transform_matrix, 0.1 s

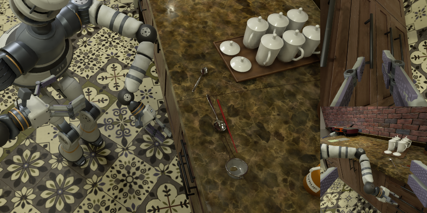R 381 -166 520, 12 98 -14, 99 -12 3, 120. L 576 61 102, 81 3 -59, -50 -50 -71, 32. Camera 893 -464 1208, -31 48 -82, 83 56 1
right matrix: -0.009 0.993 0.118 0.381 0.138 -0.116 0.984 -0.166 0.990 0.025 -0.136 0.520; gripper: 0.120
left matrix: 0.310 -0.501 0.808 0.576 -0.868 -0.496 0.026 0.061 0.388 -0.709 -0.588 0.102; gripper: 0.032

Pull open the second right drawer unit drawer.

right matrix: -0.009 0.993 0.117 0.381 0.137 -0.114 0.984 -0.166 0.991 0.025 -0.135 0.521
left matrix: 0.282 -0.486 0.827 0.607 -0.875 -0.484 0.014 0.060 0.394 -0.728 -0.562 0.070
